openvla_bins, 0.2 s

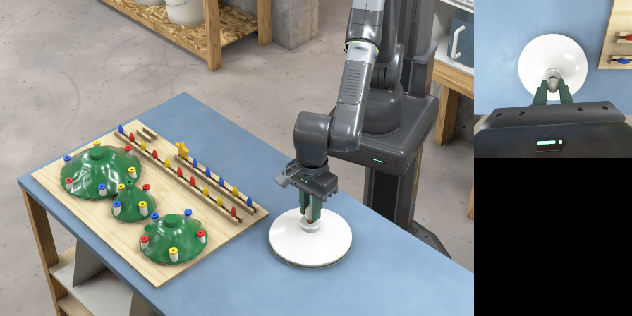R 165 120 1768, 4 78 63, -73 -40 55, 22. Base. Camera 1298, -4 -78 -63

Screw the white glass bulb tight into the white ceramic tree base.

128 129 129 130 157 151 36 128 128 128
